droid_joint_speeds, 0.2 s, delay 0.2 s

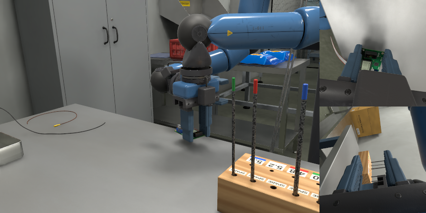R joints 22 1 77 85 -110 -13, 406 -124 111, 2 100 -1, -1 1 100, 40. L joints -37 33 59 0 -91 117, 514 -111 37, -1 0 -100, 99 -17 -1, 39. Torso joints 763. Camera 978 297 287, -63 -72 -29, -74 67 -4

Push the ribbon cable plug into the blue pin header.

[-0.01, 0.01, -0.01, 0.00, 0.01, 0.00, 0.57, 0.01, 0.08, -0.24, 0.00, 0.19, 0.01, 1.00, 0.000]
